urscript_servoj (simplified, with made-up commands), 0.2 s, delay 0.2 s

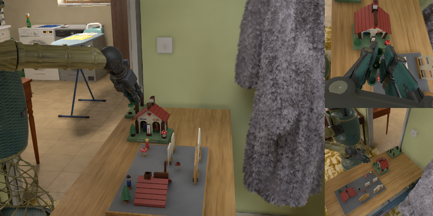R joints 144 51 41 106 140 46 -33, 755 -211 1046, 30 55 -78, 88 -47 0, 15. Torso joints 473. Camera 901 -1570 1469, -3 94 -33, 100 2 -2
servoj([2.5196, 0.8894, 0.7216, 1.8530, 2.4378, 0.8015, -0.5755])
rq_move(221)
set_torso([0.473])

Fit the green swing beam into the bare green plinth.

servoj([2.4645, 0.7416, 0.7868, 1.8636, 2.4896, 0.7153, -0.5473])
rq_move(234)
set_torso([0.475])
